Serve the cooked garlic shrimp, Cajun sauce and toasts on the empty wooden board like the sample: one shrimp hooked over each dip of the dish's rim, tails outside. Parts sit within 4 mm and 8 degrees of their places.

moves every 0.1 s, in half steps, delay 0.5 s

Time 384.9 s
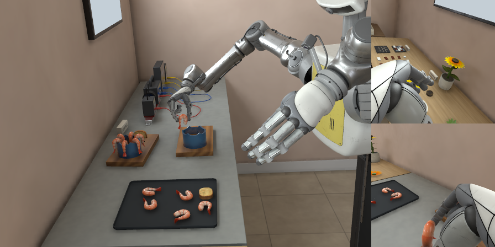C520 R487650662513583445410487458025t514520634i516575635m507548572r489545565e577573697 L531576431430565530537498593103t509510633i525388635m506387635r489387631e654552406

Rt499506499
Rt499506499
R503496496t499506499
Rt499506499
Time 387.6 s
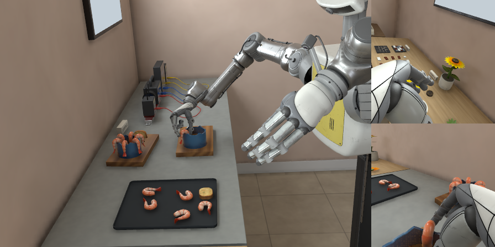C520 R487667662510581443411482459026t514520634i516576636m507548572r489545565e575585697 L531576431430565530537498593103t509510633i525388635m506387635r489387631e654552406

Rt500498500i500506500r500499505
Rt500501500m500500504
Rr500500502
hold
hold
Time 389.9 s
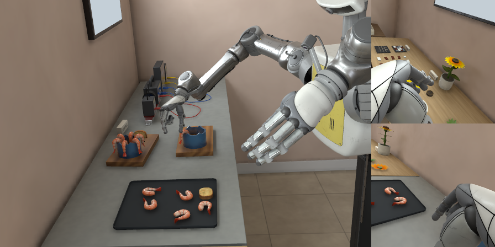C520 R476652633499592461420476445038t512513634i516588636m507547580r489544571e571578695 L531576431430565529537498593103t509510633i525388635m506387635r489387631e654552406

R457522403490470458500
R460526408489472462500
R464528412490474468500
R470530425493478477500
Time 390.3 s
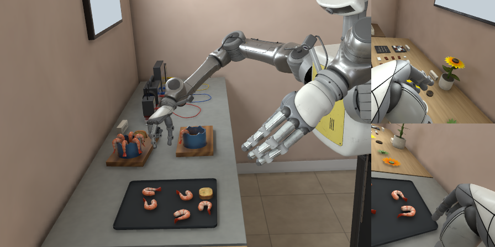C520 R466655607507595471429484432038t512513634i516588636m507547580r489544571e550580686 L531576431430565529537498593103t509510633i525388635m506387635r489387631e654552406

R476532440496484485500
R486538458499490494500
R492544473500494498500
R496542487
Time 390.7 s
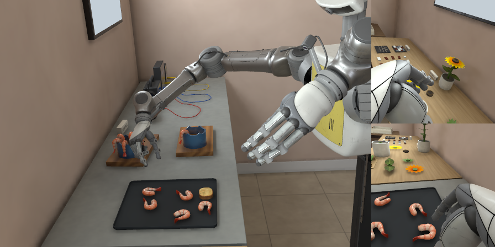C520 R458661585541586469443498418038t512513634i516588636m507547580r489544571e525590662 L530576431430565529537498593103t509510633i525388635m506387635r489387631e655552406

R499534496
R502520500
hold
R502498502
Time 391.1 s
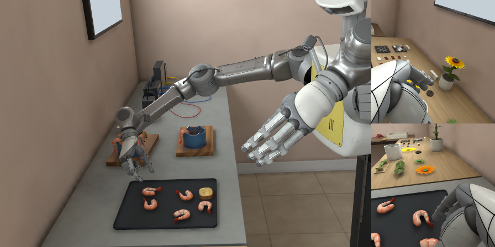C520 R453667574553580472453500412038t512513634i516588636m507547580r489544571e513602639 L530576431430565530537497593103t509510633i525388635m506387635r489387631e655552406

hold
hold
hold
hold
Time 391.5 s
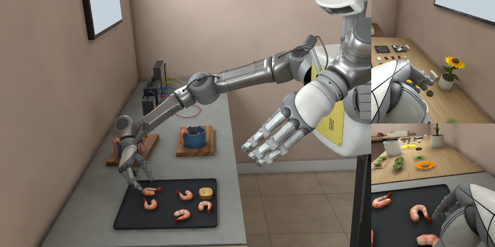C520 R453675572554580473454501411038t512513634i516588636m507547580r489544571e512609633 L531576431430565530537497593103t509510633i525388635m506387635r489387631e655552406

R504498503
R503498505
hold
R504498503
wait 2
R502510500
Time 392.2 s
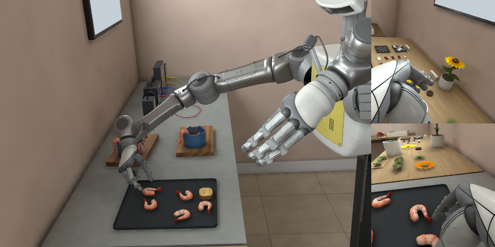C520 R453675572553580473454501411038t512513634i516588636m507547580r489544571e512609633 L531576431430565530537497593103t509510633i525388635m506387635r489387631e655552406

R504520501500498500500
R504524501
R502520502
R504516503
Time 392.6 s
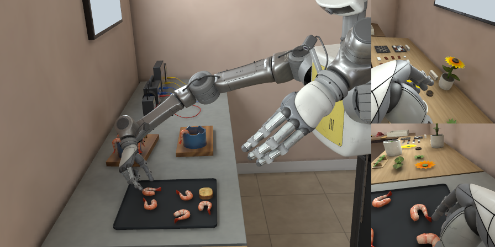C520 R453675572553580473454501411038t512513634i516588636m507547580r489544571e513608634 L531576431430565530537497593103t509510633i525388635m506387635r489387631e655552406

R504510503
R502508500
R502506500
hold
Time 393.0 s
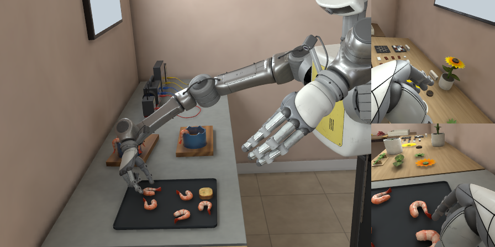C520 R453679572554580473454501411038t512513634i516588636m507547580r489544571e513612631 L531576431430565530537497593103t509510633i525388635m506387635r489387631e655552406

hold
R504498503i500498500
Rt501504500i500495500
Rt501503500
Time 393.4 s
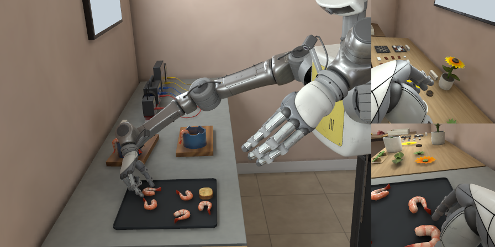C520 R453682572554580473454501411038t512513634i516588636m507547580r489544571e513614629 L531576431430565530537497593103t509510633i525388635m506387635r489387631e655552406

Ri500495500
Rt500502500i500495500
Ri500495500
Rt501503501i500495500
Ri500495500
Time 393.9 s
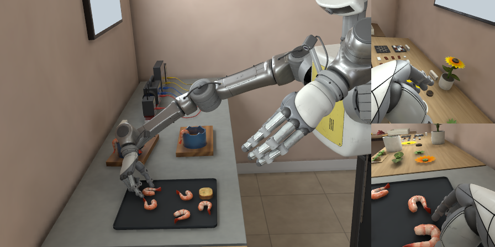C520 R453683572554580473454501411037t513514634i516586636m507547580r489544571e513615628 L531576431430565530537497593103t509510633i525388635m506387635r489387631e655552406

Rt501504500i500495500
Rt501505500i500494500
Rt501506500i500497500
Rt500504500i500495499
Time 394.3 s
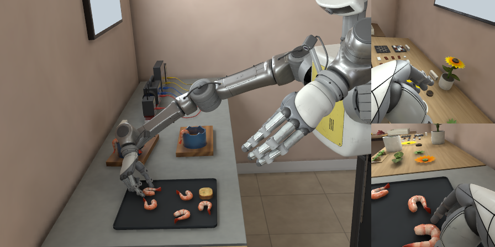C520 R453683572554580473454501411030t513517634i516580636m507547580r489544571e513615628 L531576431430565530537497593103t509510633i525388635m506387635r489387631e655552406

Rt500505499i500494498m500500497r500500497
Rt501507499i501492498
Rt501508499m500500496r500500497
Rt501508499m500500497r500500497
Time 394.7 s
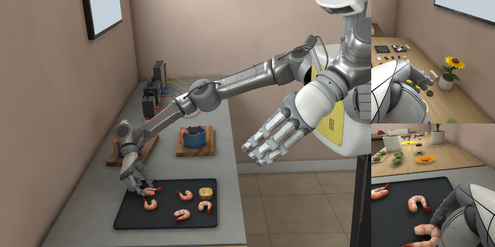C520 R453683572554580473454501411025t513520634i517576636m507547580r489544571e513615628 L531576431430565530537497593103t509510633i525388635m506387635r489387631e655552406

hold
Rt500507499i500493499m500500497r500501497
R504490501
R504480501
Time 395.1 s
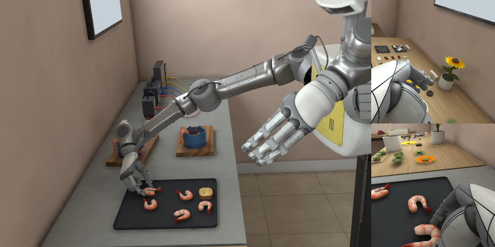C520 R453683572554580473454501411024t514520634i516574635m507547578r489544569e513615628 L531576431430565530537497593103t509510633i525388635m506387635r489387631e655552406

R502468502
R504458503
R503442505
R507432509502498502500
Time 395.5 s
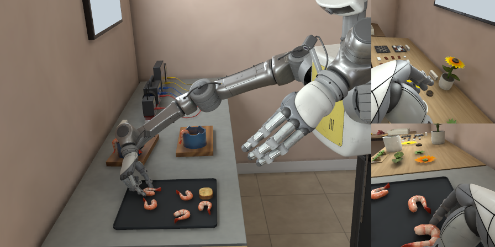C520 R453682572554580473454501411023t514521634i516574636m507547574r489544565e513615628 L531576431430565530537497593103t509510633i525388635m506387635r489387631e655552406

R513432526505490511500t500507499m500501500
R522440545505482521500t500507499
R531448567506474529500t500507499e521432568
R537454584507468535500t500507499
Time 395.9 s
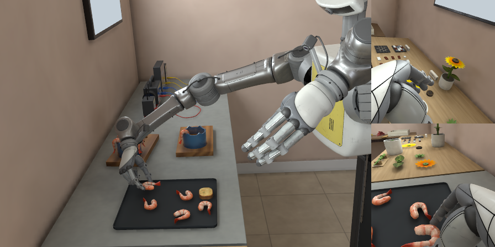C520 R453677572553580473454501411023t514521634i516574636m507547573r489545565e513610632 L531576431430565530537497593103t509510633i525388635m506387635r489387631e655552406

R540460590505466539500t499507499
R542466593503466539500t499507499
R541472595500466540500t499507499
R541476595497464540500t499507499
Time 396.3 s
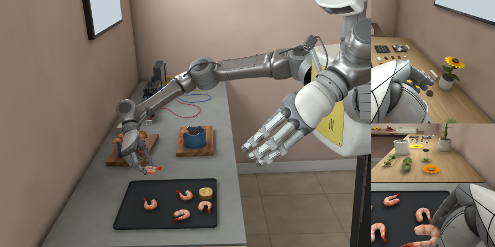C520 R455663578548585479460500408023t514521634i516574636m507547572r489545565e514597643 L531576431430565530537497593103t509510633i525388635m506387635r489387631e655552406

R543480595495464540500t499507499
R541482597493464539500t499507499
R541482597489466537500t499507499
R541484597487466537500t499507499
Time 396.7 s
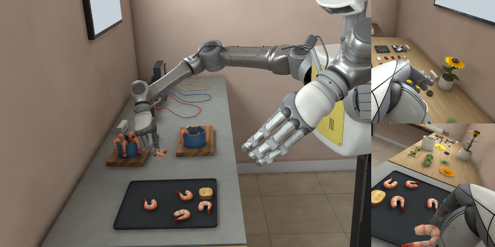C520 R463654599521598493487496401023t514521634i516574636m507548572r489545565e524584662 L531576431430565530537497593103t509510633i525388635m506387635r489387631e655552406

R539488594485466534500t499507499
R538488592481468532500t499507499
R534490590479468531500t499506499
R534492590479468531500t498506499
